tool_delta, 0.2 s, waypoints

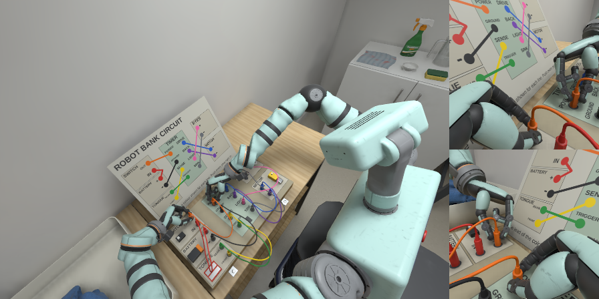R -99 673 320, -16 73 -66, -97 0 24, 1, tips 13 30 104, 14 50 105, 6 37 52. L -182 671 268, 66 73 17, 25 1 -97, 2, tips 14 -28 104, 14 -48 105, 6 -38 53. Base. Camera 1568, -7 77 64, 100 9 0

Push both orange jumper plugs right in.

R498501502500500500505t500496500i499504500m500500500 L498500502500500500506t499504500i499496500m500501501 B500501500
